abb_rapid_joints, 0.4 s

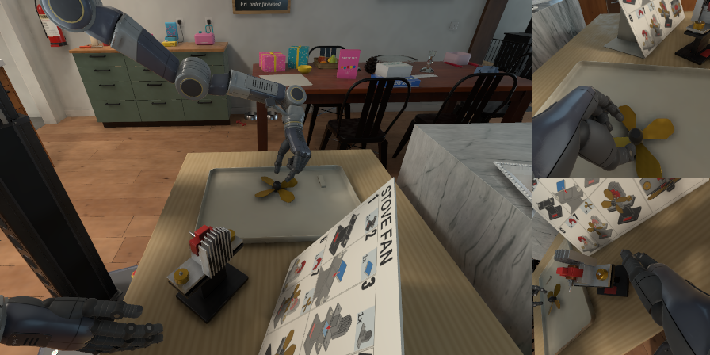R joints 42 12 -30 85 60 -81 31, 472 -114 124, -16 94 -29, 84 -3 -54, 29, tips 55 104 74, 27 143 97, 4 154 102, -18 145 97, -40 123 85. L joints 42 56 -23 18 66 -84 -64, 541 378 57, -25 -43 -87, -87 50 0, 23, tips 14 -21 124, 15 -74 125, 6 -43 74, -10 -40 66, -21 -39 59. Torso joints 662. Base. Camera 801 -249 497, -37 74 -56, 90 45 -1
T_ROB_R: MoveAbsJ [42.2,12.4,-29.6,84.8,60.5,-81.0,31.2], vmax, fine, tool0;
T_ROB_R: g_MoveTo 29.5;
T_ROB_R: Set_thumb [55.4,103.9,74.2];
T_ROB_R: Set_index [26.7,143.2,96.5];
T_ROB_R: Set_middle [4.2,153.5,101.7];
T_ROB_R: Set_ring [-17.8,144.8,97.4];
T_ROB_R: Set_little [-40.2,122.6,84.7];
T_ROB_L: MoveAbsJ [41.6,56.4,-23.0,17.6,65.9,-83.7,-64.2], vmax, fine, tool0;
T_ROB_L: g_MoveTo 23.0;
T_ROB_L: Set_thumb [14.4,-20.6,124.0];
T_ROB_L: Set_index [14.8,-73.8,125.5];
T_ROB_L: Set_middle [6.3,-43.5,73.9];
T_ROB_L: Set_ring [-10.1,-40.0,66.0];
T_ROB_L: Set_little [-21.2,-39.3,59.3];
Set_torso [662.2];
Set_base [0.0,0.0,0.0];

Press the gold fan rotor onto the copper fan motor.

T_ROB_R: Set_thumb [55.2,104.2,74.6];
T_ROB_R: Set_index [26.6,143.9,96.3];
T_ROB_R: Set_middle [4.1,153.7,101.5];
T_ROB_R: Set_ring [-17.8,144.9,97.3];
T_ROB_R: Set_little [-40.3,122.6,84.6];
T_ROB_L: MoveAbsJ [41.7,55.9,-23.1,18.5,65.8,-83.8,-63.8], vmax, fine, tool0;
T_ROB_L: g_MoveTo 23.2;
T_ROB_L: Set_thumb [14.5,-20.4,124.0];
T_ROB_L: Set_index [14.7,-73.6,125.4];
T_ROB_L: Set_middle [6.2,-43.6,74.1];
T_ROB_L: Set_ring [-10.2,-39.9,66.0];
T_ROB_L: Set_little [-21.5,-39.3,58.7];
